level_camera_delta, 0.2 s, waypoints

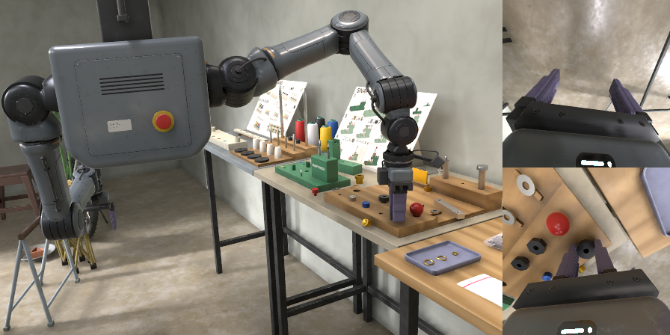R 322 425 1040, -1 100 0, -11 0 -99, 32. L -583 595 1513, 0 100 0, -98 0 -19, 94. Base. Camera 1268, -2 26 96, 100 7 0

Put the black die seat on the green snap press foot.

R498482508500498501468 L500500500 B500500500
